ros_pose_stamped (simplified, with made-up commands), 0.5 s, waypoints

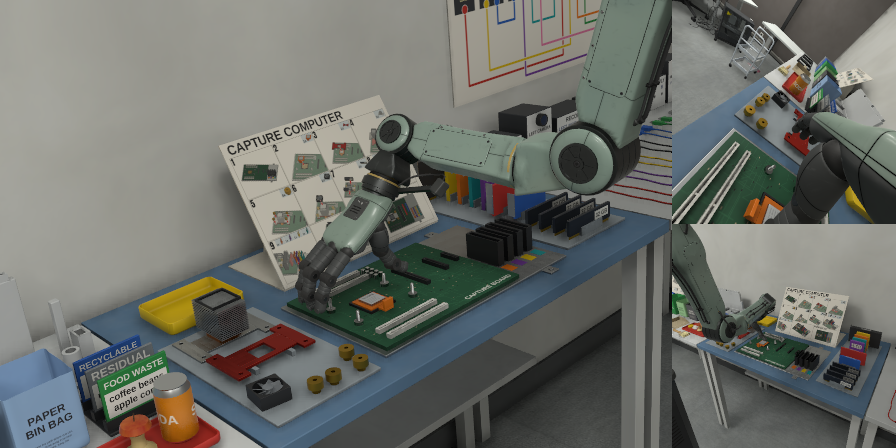R 520 190 865, 7 0 -100, 1 100 0, 115, tips 20 -37 131, 27 149 131, 5 149 133, -16 149 129. Base. Camera -511 1007 1493, 74 -56 -36, -63 -76 -11
pose: {position: {x: 0.5200, y: 0.1899, z: 0.8648}, orientation: {x: 0.003, y: 0.999, z: 0.002, w: 0.034}}
gripper: {position: 0.1152}
thumb: {thumb_x: 0.0196, thumb_y: -0.0374, thumb_z: 0.1307}
index: {index_x: 0.0274, index_y: 0.1494, index_z: 0.1314}
middle: {middle_x: 0.0051, middle_y: 0.1493, middle_z: 0.1330}
ring: {ring_x: -0.0163, ring_y: 0.1495, ring_z: 0.1291}
base: {forward: 0.0000, left: 0.0000, turn_left: 0.000}

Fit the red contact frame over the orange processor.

pose: {position: {x: 0.5474, y: 0.3019, z: 0.8647}, orientation: {x: -0.006, y: 1.000, z: 0.000, w: 0.013}}
thumb: {thumb_x: 0.0197, thumb_y: -0.0300, thumb_z: 0.1356}
index: {index_x: 0.0273, index_y: 0.1460, index_z: 0.1334}
middle: {middle_x: 0.0051, middle_y: 0.1464, middle_z: 0.1342}
ring: {ring_x: -0.0163, ring_y: 0.1476, ring_z: 0.1302}
base: {forward: 0.0001, left: 0.0000, turn_left: -0.001}
